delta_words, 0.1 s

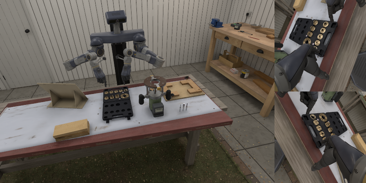R -348 699 1234, -13 98 16, 63 20 -75, 65, tips 15 -8 124, 15 101 125, 7 43 74, -10 40 66, -22 39 60. L -135 695 1260, 12 95 28, 39 -31 87, 64, tips 15 8 124, 15 -97 126, 6 -44 74, -10 -41 66, -21 -40 59. Base. Camera 774, -3 55 84, 100 6 0

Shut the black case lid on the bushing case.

R up 4 near 8 open 1t500500500i500500500m500500500r500500500l500500500 L right 2 up 3 near 8 open 1t501500500i500497499m500500499r500500500l500500500 B500500500
